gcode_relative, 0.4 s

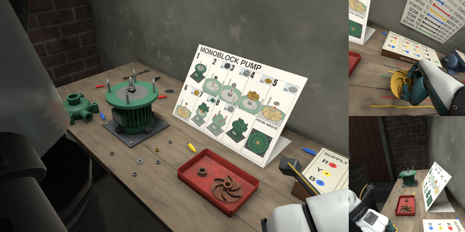R 358 -458 117, 10 14 -99, 84 -54 0, 11, tips 17 29 107, 18 64 108, 6 45 62, -10 43 56, -22 42 51. Base. Camera -20 -357 592, 70 43 -57, 51 -86 -1

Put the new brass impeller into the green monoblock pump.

G91 G1 X44.2 Y68.9 Z49.9 A-0.3 B0.0 C14.6 S0.0
